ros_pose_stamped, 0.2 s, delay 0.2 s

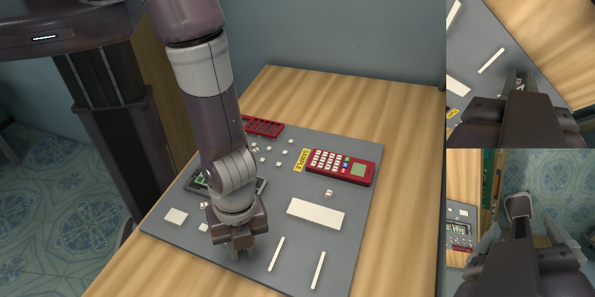R 341 -77 287, 0 0 -100, 0 -100 0, 94. L 400 393 29, 0 0 -100, 20 -98 0, 20. Base. Camera 716 427 572, -74 -9 -67, -1 99 -12
right_pose: {position: {x: 0.3414, y: -0.0767, z: 0.2868}, orientation: {x: 1.000, y: 0.000, z: -0.001, w: 0.001}}
right_gripper: {position: 0.0940}
left_pose: {position: {x: 0.4005, y: 0.3928, z: 0.0291}, orientation: {x: 0.995, y: 0.101, z: -0.001, w: 0.001}}
left_gripper: {position: 0.0202}
base: {forward: 0.0000, left: 0.0000, turn_left: 0.000}

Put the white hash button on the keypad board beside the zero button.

right_pose: {position: {x: 0.3414, y: -0.0766, z: 0.2868}, orientation: {x: 1.000, y: 0.000, z: 0.000, w: 0.000}}
left_pose: {position: {x: 0.4007, y: 0.3929, z: 0.0289}, orientation: {x: 0.995, y: 0.101, z: -0.001, w: 0.001}}
left_gripper: {position: 0.0082}
